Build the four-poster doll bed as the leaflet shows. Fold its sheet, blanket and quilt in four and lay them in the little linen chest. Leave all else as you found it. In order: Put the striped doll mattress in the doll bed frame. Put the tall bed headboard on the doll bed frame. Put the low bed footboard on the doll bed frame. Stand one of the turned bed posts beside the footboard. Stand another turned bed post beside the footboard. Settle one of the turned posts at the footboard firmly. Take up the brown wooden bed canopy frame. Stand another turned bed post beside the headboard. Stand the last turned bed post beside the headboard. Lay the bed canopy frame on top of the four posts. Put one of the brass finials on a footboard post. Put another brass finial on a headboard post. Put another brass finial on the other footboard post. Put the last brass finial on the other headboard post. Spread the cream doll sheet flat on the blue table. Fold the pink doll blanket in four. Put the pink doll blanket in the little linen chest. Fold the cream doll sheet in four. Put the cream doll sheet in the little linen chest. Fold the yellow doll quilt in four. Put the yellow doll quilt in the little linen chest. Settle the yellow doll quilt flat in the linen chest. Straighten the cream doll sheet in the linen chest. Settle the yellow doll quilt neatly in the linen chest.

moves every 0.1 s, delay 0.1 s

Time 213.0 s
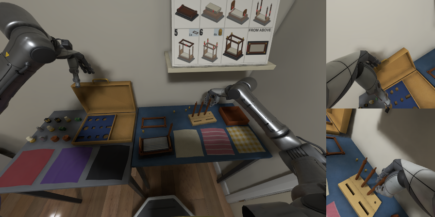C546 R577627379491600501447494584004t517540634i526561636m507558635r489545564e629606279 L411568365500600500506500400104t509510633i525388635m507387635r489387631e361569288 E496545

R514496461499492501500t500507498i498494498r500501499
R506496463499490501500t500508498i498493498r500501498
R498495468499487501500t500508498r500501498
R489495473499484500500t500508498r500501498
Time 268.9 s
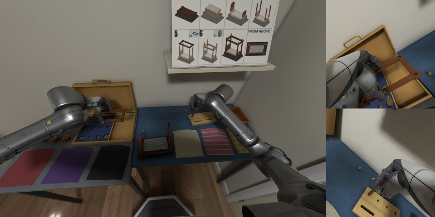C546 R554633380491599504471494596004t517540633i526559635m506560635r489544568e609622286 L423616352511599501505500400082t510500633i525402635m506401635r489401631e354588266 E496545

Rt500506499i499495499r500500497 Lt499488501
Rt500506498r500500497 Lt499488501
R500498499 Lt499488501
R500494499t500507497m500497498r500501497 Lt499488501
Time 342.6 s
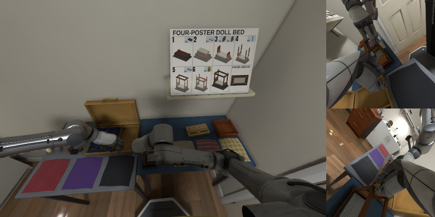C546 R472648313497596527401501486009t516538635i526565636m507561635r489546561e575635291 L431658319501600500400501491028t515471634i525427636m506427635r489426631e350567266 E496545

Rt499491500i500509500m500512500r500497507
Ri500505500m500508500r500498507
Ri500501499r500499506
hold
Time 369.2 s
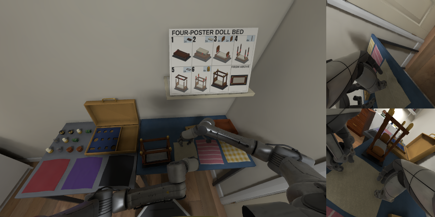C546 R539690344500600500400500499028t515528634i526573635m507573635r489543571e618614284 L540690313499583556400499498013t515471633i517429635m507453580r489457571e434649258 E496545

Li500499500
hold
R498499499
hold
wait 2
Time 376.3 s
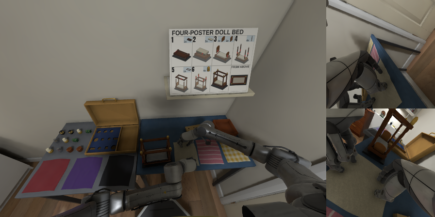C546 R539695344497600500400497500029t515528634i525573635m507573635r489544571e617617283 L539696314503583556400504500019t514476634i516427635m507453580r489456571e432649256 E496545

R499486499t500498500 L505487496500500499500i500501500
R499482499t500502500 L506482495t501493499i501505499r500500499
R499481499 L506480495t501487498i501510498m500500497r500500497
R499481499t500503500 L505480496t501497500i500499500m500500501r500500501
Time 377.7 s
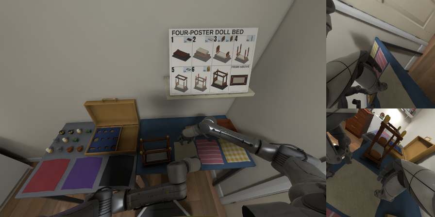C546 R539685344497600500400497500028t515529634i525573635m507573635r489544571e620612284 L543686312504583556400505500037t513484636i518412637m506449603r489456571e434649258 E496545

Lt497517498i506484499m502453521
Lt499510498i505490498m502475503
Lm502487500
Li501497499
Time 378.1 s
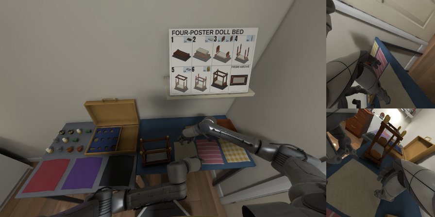C546 R539685344497600500400497500028t515529634i525573635m507573635r489544571e620612284 L543686312504583556400505500100t509509633i525390636m506394635r489456571e434649258 E496545

R501499499500502500500
R506498499500505500500
R512498498500508500500
R517497497499512500500
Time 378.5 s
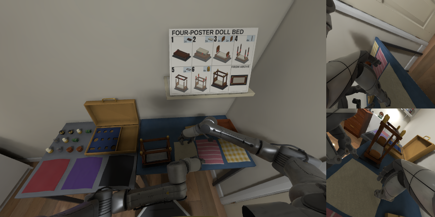C546 R541685344497600500400497504028t515529634i525573635m507573635r489544571e623612281 L543686312504583556400505500104t509510633i525389635m507388635r489456571e434649257 E496545

R520497497499514500500
R524497497499516499500
R525496497499517499500
R525497497499518500500
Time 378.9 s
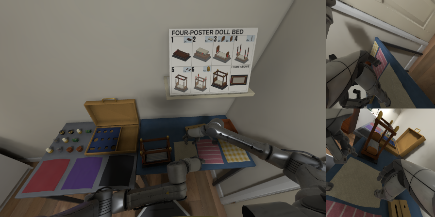C546 R550684343497600499403498524028t515529634i525573635m507573635r489544571e628611273 L543686312504583556400505500104t509510633i525389635m507388635r489456571e434649258 E496545

R525497497500518500500
R525497497500518500500
R525496497499518499500 L500499500499498500500t500498501i500501500m500502500
R525497498499518499500 L502498501498495500500t500493502
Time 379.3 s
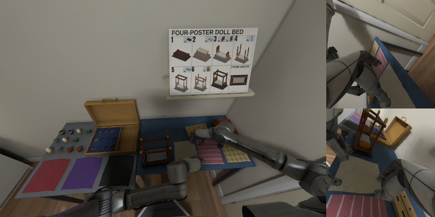C546 R560683342496600498412498548028t515529634i525573635m507573635r489544571e633610262 L543686312504583556400505500104t509510633i525390636m507388635r489456571e434649258 E496545

R526497498499518499500 L505497502496491499500t500498501i500498499m500501500
R525498496499517500500 L508496503495487498500t500498500i500498499m500503500
R525498496499517500500 L509495504494485498500t500498500i500501499m500505500
R525499495500518500500 L510495505494484498500t501496500i501504499m500505500e530500490
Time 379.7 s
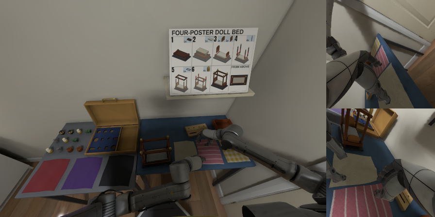C546 R571682341496600497427499569028t515529634i525573635m507573635r489544571e635610252 L545685313498586551401506486096t509506634i525395637m507391635r489456571e443650253 E496545

R525501495500518499500 L510495505493484499500t501494500i501503498m500506500e527498499
R524503495500518499500 L509495505493484499500t501493500m500505500e524496506
R520503495500515500500 L508495504494486498500t500497500i500499499m500505500e515494515
R511501497500508500500 L504497502497492499500t500497500i500502500m500505500e500492529
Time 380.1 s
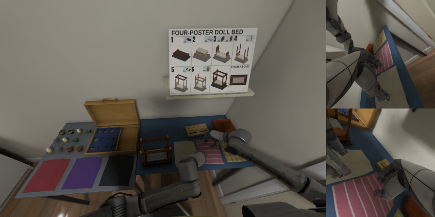C546 R581683340495600497447500585028t515529634i525573635m507573635r489544571e634614242 L548684316489591540407505463083t511498634i526400636m507398635r489456571e452649254 E496545

Lt500499500i500501500m500501500e488489541
R498499500 Lt500493500i500504500m500503500r500500499e484486546
R498499499 Lt500500499i500501500m500501500r500500501e487482547
L500499499t500499500i500501500m500502500r500500501e490479547
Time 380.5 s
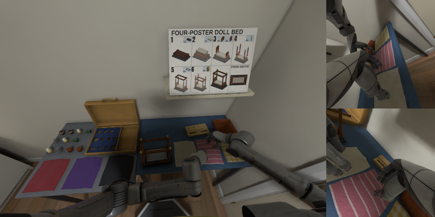C546 R583683339495600497451500587028t515529634i525573635m507573635r489544571e634614241 L549683316487591539409505459076t511494634i526402636m507402635r489456571e447643271 E496545

Lt500502500m501500500e493477545
R505500497500504500500 L501499500498496499500t501497500i500503500m500503500e501479537
R514503495500511500500 L504498503495490499500t500498500i500501500m500501500e511487520
R521505493500516500500 L507496506494486498500t500493500i500503500m500504500r500500498e520493507
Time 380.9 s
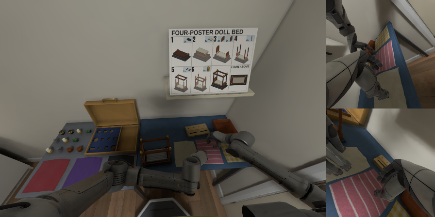C546 R585683339495600497454500589028t515529634i525573635m507573635r489544571e633615238 L550683316487592537410505456073t511494634i526404636m507404635r489456572e447636285 E496545

R523506492500517501500 L509496506493484498500t500499500r500500499e522493505
R522506492500516501500 L508497507493483498500t501497500i500505500m500505500r500500501e521491507
R519506494500514500500 L508497508493484497500t501497500i500504500m500505500r500500501e520490509
R515504495500512499500 L507498509494484496500t501493500i500506500m500505500e517490509
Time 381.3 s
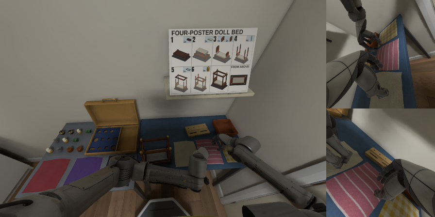C546 R594686336493600499475500597028t515529634i525573635m507573635r489544571e629620230 L553683319482595524423501436066t512490634i526408636m507408635r489456571e455633288 E496545

R510502496500509499500 L506499510495484494500t501496500m500505500e514491508
R506501497500505499500 L506499510496484493500t501496500i500505500m500505500e511492508
R502500498500502500500 L505499510496485492500t501496500i500505500m500505500e509492508
L505500511497485492500i500505500m500505500e509491508
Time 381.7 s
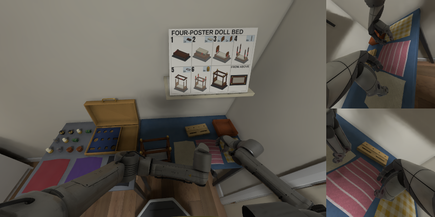C546 R598687335493600499486500599028t515529634i525573635m507573635r489544571e627622227 L556682322486598513439502420053t513484634i526414636m507415635r489456571e459629291 E496545

L504501512497485492500t501496500i500505500m500505500e509491507
L504501512496484492500t501496500i500505500m500505500e509491507
L504501512496484492500t501496500i500506500m500505500e509491507
L504501512496484492500t501496500i500506500m500505500e510492506
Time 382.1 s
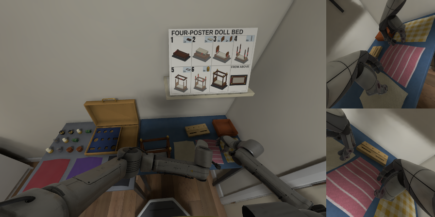C546 R598688335493600499486500599028t515529634i525573635m507573635r489544571e627622226 L559684327495600505459502409042t514479634i526421636m507422635r489456571e462626294 E496545

L504502513496485493500t501496500e510492506
L505503512497486493500t501496500i500503500m500503500e510490507
L506504511498489494500t501496500e512488508
L507505510499493496500t500499500e513488506
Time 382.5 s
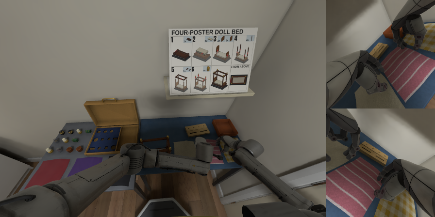C546 R598687335493600499486500599028t515529634i525573635m507573635r489544571e627622226 L562685332505600500479501402032t514474634i526426636m507426635r489456571e466622296 E496545

L507506509t500494499i500504499m500504499r500500499e513490505
L505505506t500499500i500501500m500501500r500501500e511493503
L502502502500500500500t500499500i500501500m500501500r500501500e506496501
Li500498500m500498500r500500501
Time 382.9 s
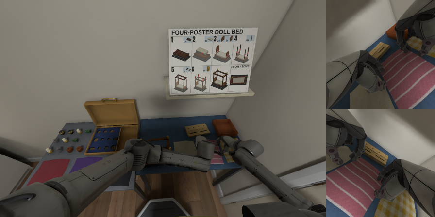C546 R598687335493600499486500599028t515529634i525573635m507573635r489544571e626622226 L565687336507600499483500402026t515471634i526429635m507429635r489457571e470619298 E496545

Li500499500r500499500
Lm500499500
R499501499 L499501499
R499506499 L499506499e504497501
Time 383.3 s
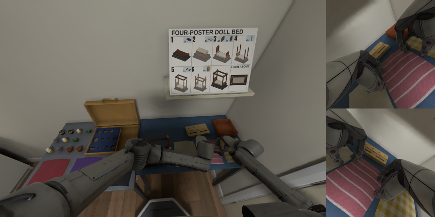C546 R598688335493600499486500599028t515529634i525573635m507573635r489544571e626622226 L565688336507600499483500401028t515471634i526427635m507427635r489456571e470619298 E496545

R499509499 L499509498e505496502
R499510500 L499510498e505496502
R499510500 L499509498e505498499
R499510499 L499509499e505500497
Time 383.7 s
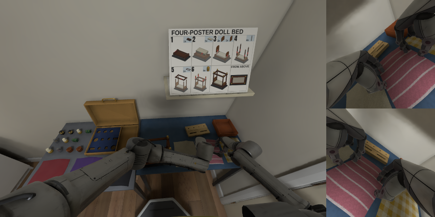C546 R598692335493600499486500599028t515529634i525573635m507573635r489544571e625624227 L564692335507600499483500401028t515471634i526427635m507427635r489456571e471618298 E496545

R499507499 L500507498
hold
hold
hold
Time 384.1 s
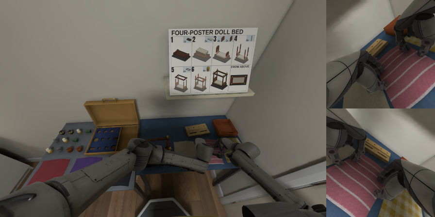C546 R598694335493600499486500599028t515529634i525573635m507573635r489544571e624625227 L565694335507600499483500401028t515471634i526427635m507427635r489456571e472619297 E496545

hold
R499500499 L499500499
R499502499
R499502499 L499501499
R499502499
R499502499 L499500499
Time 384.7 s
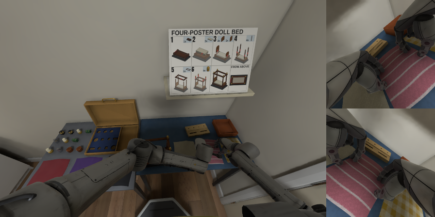C546 R598695335493600499486500599028t515529634i525573635m507573635r489544571e623625227 L565695335507600499483500401028t515471634i526427635m507427635r489456571e472619297 E496545

R499502499t500501500i500498500m500498500 L499500499t500499500i500502500m500501500
R499503498t500504499 Lt500498500
Rt501510498i500496499m500496499r500500498 L500501499t501491498i499505499m500504499r500500498
Rt501514496i499494498m500495498r500500497 Lt500501500i500501500m499500500r500501500
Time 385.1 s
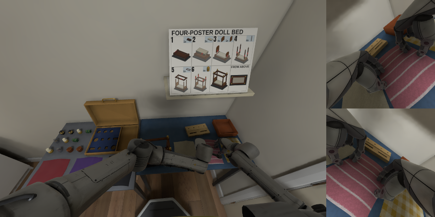C546 R598696335493600499486500599021t516533634i525570635m507570634r489544571e623626227 L565696335507600499483500401022t516468633i525430635m507429635r489456571e472619297 E496545

Rt501513496i499494498m500495498r500500497 L499501500t500496499i500503499m500502499r500500499
Rt500512496i499494498m499495498r500500497 L499501500t500491498i500505499m500504499r500500497
Rt500507498i500496499m499497499r500500497 L498502499t501482494i499509497m500508497
R500501499t499503499i500498500m500498500r500500497 Lt501483495i499508498m499508498r500500497
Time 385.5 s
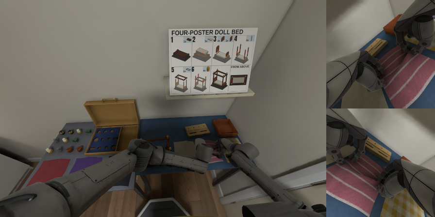C546 R598696335493600499486500599000t519548629i524563633m506563632r489544566e623626227 L565696335507600499483500401006t517458631i525436634m507434633r489456568e473619296 E496545

R500501499t498498501i500500501m500500501r500501497 Lt500492498r500500497
Rt498495502i500501501m500501502r500501497 L499501499t497516505i501491503m500493504r500500504
R499502498t498495503r500501497 L500502499t497515505i501492503m501493504
Rt498496502i501502501 L500503500i501491503
